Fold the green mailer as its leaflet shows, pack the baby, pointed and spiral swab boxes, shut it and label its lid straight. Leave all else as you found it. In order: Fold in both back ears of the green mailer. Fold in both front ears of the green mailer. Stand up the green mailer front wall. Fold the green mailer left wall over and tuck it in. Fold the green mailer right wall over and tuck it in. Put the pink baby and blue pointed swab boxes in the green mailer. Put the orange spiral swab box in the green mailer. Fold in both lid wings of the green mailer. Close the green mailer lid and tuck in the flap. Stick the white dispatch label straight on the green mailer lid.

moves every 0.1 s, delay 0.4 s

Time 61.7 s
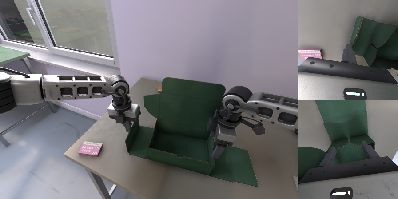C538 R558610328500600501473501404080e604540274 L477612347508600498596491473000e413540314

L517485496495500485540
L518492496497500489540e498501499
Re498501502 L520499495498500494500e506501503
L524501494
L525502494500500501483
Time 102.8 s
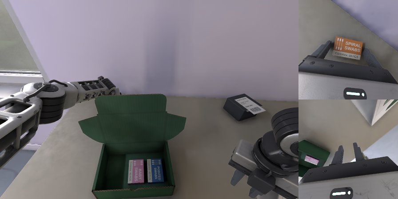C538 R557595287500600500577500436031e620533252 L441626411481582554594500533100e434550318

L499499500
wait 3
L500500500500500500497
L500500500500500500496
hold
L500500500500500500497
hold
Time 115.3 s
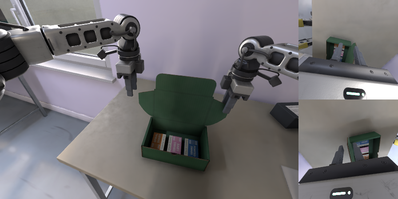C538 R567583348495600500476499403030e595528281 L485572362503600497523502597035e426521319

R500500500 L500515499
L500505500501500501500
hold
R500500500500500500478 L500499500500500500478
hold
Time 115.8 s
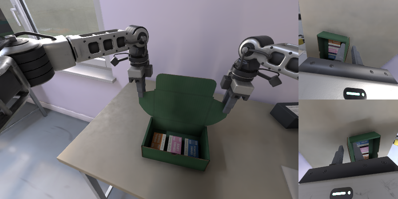C538 R567583348495600500476499403022e596528281 L491581367505600496524502597022e434526321

hold
hold
hold
hold
R498500495500512500500 L499500495500488500500
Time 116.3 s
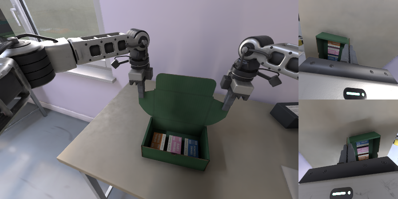C538 R567583348495600500476499403002e596528281 L491583367504600497524502597002e435527321

R497500490500524499500 L499500489500476500500
R495500488500528499500e509495493 L500500487500471500500
R494500489499529500500e507494494 L501500487500471501500
R492501490499530500500 L502500488499471501500
R491501491499529499500 L504500488499471500500
R490501492499529499500 L505500488500470501500
R489501493499529499500 L507500489500470501500
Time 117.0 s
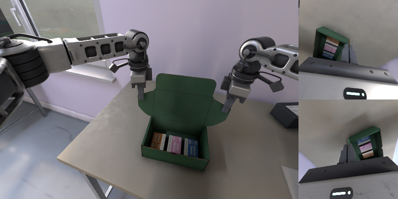C538 R566583345496600501451499413002e599527279 L491583363504600499496501600002e431527320

R489501494499529500500 L508501490499471500500
R488501495499529500500 L509501490499471500500
R488501497499529500500 L510501491500471501500
R487501498499529500500 L510501492499471501500
R487502500499529500500 L511501494499472500500
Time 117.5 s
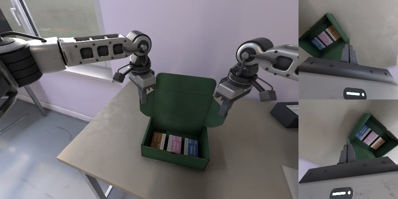C538 R561582340497600503413499452002e600525277 L493582357503600501444501583002e429525320

R487502500500528499500 L511502494500473500500
R489505497505522499500 L508504492505477499500
R491507492510515498500 L504507489510484497500e490496498
R494510488514508497500 L500510486514492496500
R496512485516503497500 L497512485516497496500
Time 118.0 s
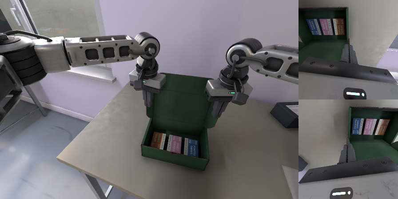C538 R555582339500600503400500504002e598525279 L498582353502600503409500542002e432525321

R497514485517500496500 L496513485517500496500
R497515486517500496500 L496514486517500496500
R497516487517500496500 L496515487517500496500
R497516488517500496500 L497516488517500496500
R498517489517500496500 L498517490517500496500
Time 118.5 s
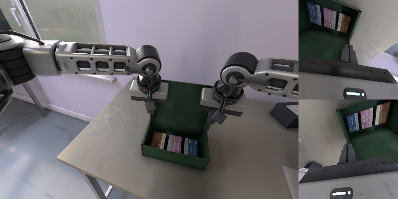C538 R550585334506597525404499528002e603525275 L500586346506597525402501518002e426524319

R498518491517500496500 L498517491517500496500
R498518492517500496500e496520502 L498518492517500496500
R498517493516500496500e494518504 L498516493516499496500
R499511496510500498500 L499510496510500498500
hold
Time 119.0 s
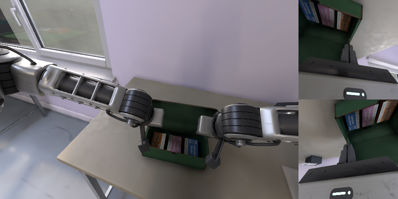C538 R549593327514582556404497527002e607530271 L498593339514582556402503519002e421530318

L501500501499500500500
hold
R500501500500500500524
hold
hold
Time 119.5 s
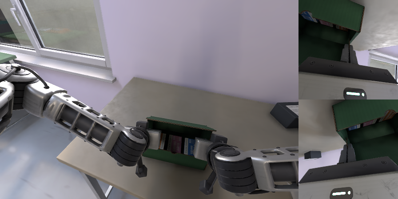C538 R548599324518566573404496527002e605538272 L497599336518566573402504520002e423539318

hold
R500499500498500501500
R498495492492500502500
R497490483486499504500
R505490479483499505500
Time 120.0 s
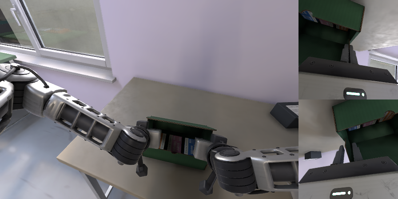C538 R548600324518566573404496527026e605538272 L497599337518566573402504520002e423538318

R516492480483499505503
R531496484485499505500
R542499490487498506512e530486455 Le500500500
R536500499488497510500
R522499510489496514521
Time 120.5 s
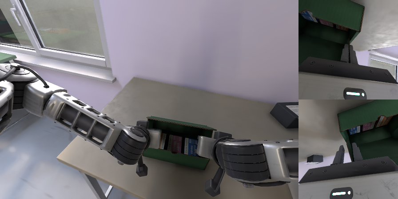C538 R548596318514579560404496527026e608533269 L497599337518566573402504520002e423538318

R509497520490495519500
R503496526491494522524
R501494530490493525500 L500501500
R498494533490492527519
R490494533491492526500
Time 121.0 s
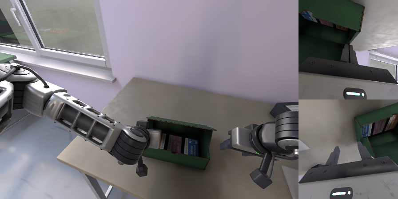C538 R564595315497592539404486524062e621527250 L497599337518566573402504520002e423539318

R482497530492494523500
R472501522495496513500
R465506514
R462508510500500499500
R464510508500501498500
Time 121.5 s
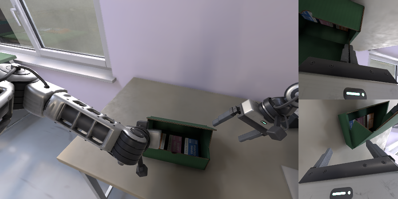C538 R564592332451585519416448518105e618532255 L497599336517566573402504520002e423539318

R476513506499501497500
R489517503499500496500
R496518501499500495500
R498516500499500494500
R499512500499500495500
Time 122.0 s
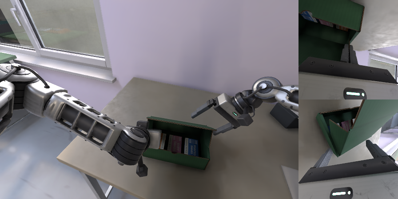C538 R546595340442580514422441518105e609537269 L497599336517566573402504520002e423539318

hold
hold
hold
L500500501499500500524
hold
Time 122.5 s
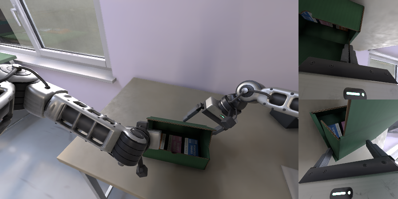C538 R543601341449585513417447521105e605537273 L497600337517566573402503520002e424539318

hold
hold
L500498496496500501500
L498494488489500502500
L494491484484500503500e491482499
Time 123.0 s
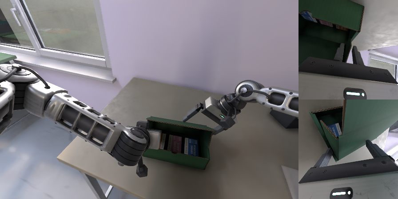C538 R543601341450586512417448521104e604537273 L497600337517566573402504520026e424539318

L488491486483500503500
L477493492484500503500
L463497502486500503500
R500512499499498497500 L461492508488501503504
R499515501498498492500 L470478509488501503500
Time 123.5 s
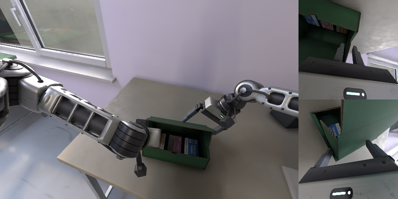C538 R543601341450586512417449521104e604537274 L496597332515576563402504519026e421535318

R499516501498498491500 L485465507489501504505e484474489
Re494498505 L500457504490502504500
L511454501491502504505
L517455499491502504500
L525465495492501503503
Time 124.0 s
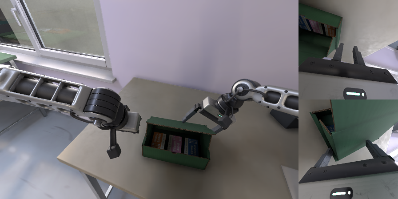C538 R542602342455589510414454521104e602535276 L480591332511590542402503519030e403527309

L536480491494501502500
L545492488495500502500
L548500487496500501500
L548504486497500501505e549494512
L548504485497500500500e549495508
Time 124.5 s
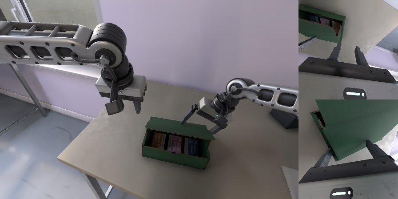C538 R542602342459591509412458521104e601533278 L485568332507596526403501522043e410513312

R501511501501499501500 L548504485498500500500e549498505
L548504486497500500500e548500502
L537503489
L518502496499500500500
L504501501500500500503
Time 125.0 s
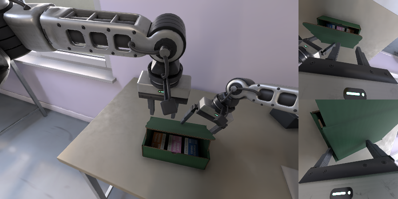C538 R542602342460591509412459521104e600533278 L510566324504598520403500523048e436509319

L500501502
hold
hold
hold
hold
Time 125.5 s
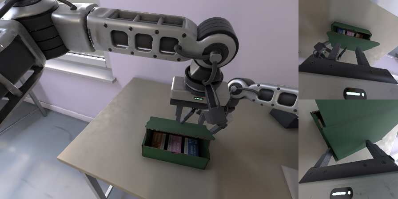C538 R542602342460591509412459521104e601533277 L525567319504598517403500522049e452509319

hold
L501502503
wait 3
L500516497
L498530492
L497535487499500500500
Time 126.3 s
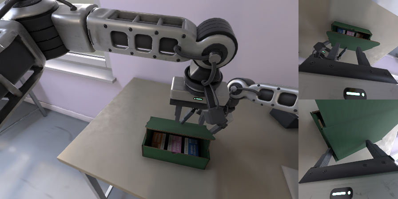C538 R542602342460591509412459521104e601533277 L525567319504598517403500522051e452509319

L496532484
L496533484
L497534485
L497534487
L497535489
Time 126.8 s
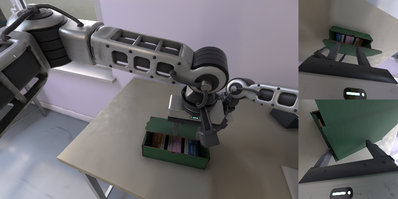C538 R542602342460591509411459521104e601533278 L524579314504599517403500522051e452514320

L498536492
L499537495
L500537499e506517500
L501536502
L502531506
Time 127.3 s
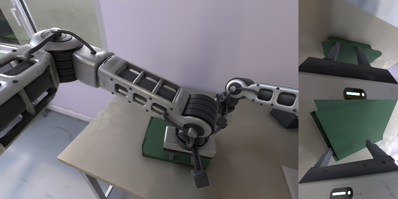C538 R542602342460591509411459521104e600533278 L522597306504598517403500523051e455523321

L502526507
L502523506
L501522503
L501521504
L500521504
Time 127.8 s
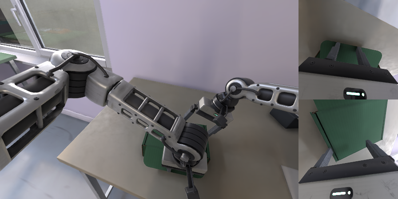C538 R542602342461591509411459521104e600533278 L523614307504598517403500522051e458532321

L501512505
L501504507
R501511500 L502492509
L502489507
L502492505
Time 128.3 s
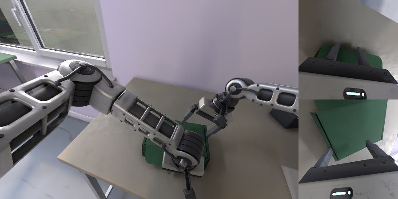C538 R542602342460591510411459521104e600533278 L523623308504598517403500523051e459538321

hold
hold
hold
L502490506
L502483507
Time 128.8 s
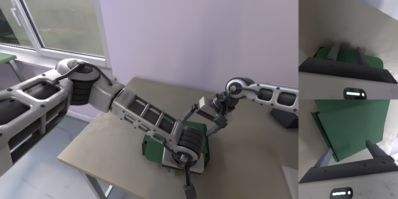C538 R542602342461591510411459521104e600533278 L523620309504599516403500523051e458537321

L502480510
L503481512
L503481513e498485501
L503481513
L503482514
L504484516500500500500
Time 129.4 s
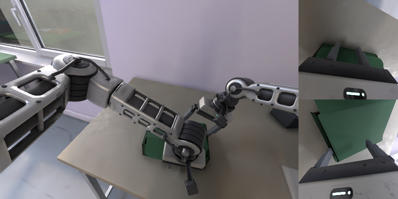C538 R542602342460591510411459521104e600533278 L523615311504599516403500523051e457534321

L504489518497500501500
L504494517494500501500
L503496512495500501500
L502496507
hold
